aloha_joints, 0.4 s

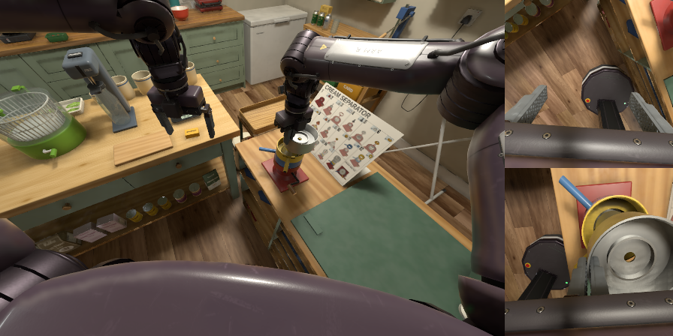R joints 113 9 -119 70 -74 30 115, 575 -64 263, -1 0 -100, 57 -82 -1, 4. L joints 145 39 -131 107 -77 38 147, 462 223 373, 0 0 -100, 0 -100 0, 110. Torso joints 781. Base. Camera 130 10 692, 58 7 -81, 12 -99 0
[2.530, 0.675, -2.290, 1.869, -1.340, 0.658, 2.574, 1.00, 1.967, 0.158, -2.077, 1.219, -1.287, 0.521, 2.004, 0.04, 0.781, 0.000, 0.000, 0.000]

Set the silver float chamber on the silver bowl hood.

[2.531, 0.675, -2.288, 1.871, -1.340, 0.658, 2.576, 1.00, 1.947, 0.064, -2.093, 1.102, -1.287, 0.550, 1.989, 0.00, 0.781, 0.000, 0.000, 0.000]
